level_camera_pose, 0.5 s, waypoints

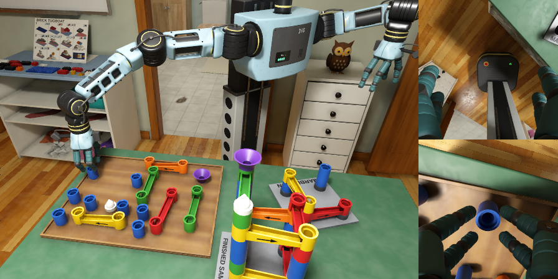R -393 594 746, 0 100 0, -8 0 100, 27, tips 18 -22 131, 19 21 131, -19 21 131, -19 -21 131. L 560 356 885, 0 100 0, -84 0 -54, 112, tips 19 66 131, 19 -66 131, -19 -66 131, -19 66 131. Base. Camera 661, 0 55 83, 100 -1 0
R402648436500600500492500600027t500500500i500500500m500500500r500500500 L640589471500600500416500446112t500500500i500500500m500500500r500500500 B500500500

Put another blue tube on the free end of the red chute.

R402655436500600500492500600014t500503499i500496499m500496499r500504499
